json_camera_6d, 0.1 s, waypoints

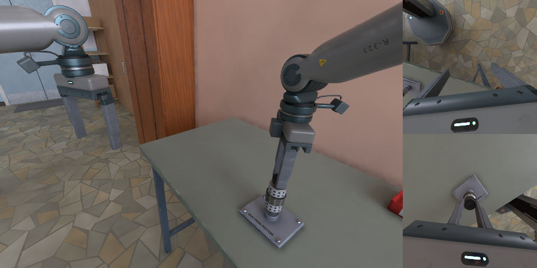R 201 113 477, 0 89 45, -19 44 -88, 33. L -279 11 498, 0 89 45, -90 -20 40, 128. Camera 1330, 0 -89 -45
{"right": {"position": [0.201, 0.113, 0.477], "rotation": [0.983, 0.088, -0.164, -0.186, 0.443, -0.877], "gripper": 0.033}, "left": {"position": [-0.279, 0.011, 0.498], "rotation": [-0.444, 0.403, -0.800, -0.896, -0.200, 0.397], "gripper": 0.128}}

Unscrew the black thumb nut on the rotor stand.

{"right": {"position": [0.201, 0.113, 0.475], "rotation": [0.998, -0.029, 0.064, 0.070, 0.450, -0.890], "gripper": 0.023}, "left": {"position": [-0.278, 0.011, 0.497], "rotation": [-0.441, 0.405, -0.801, -0.898, -0.199, 0.394], "gripper": 0.128}}
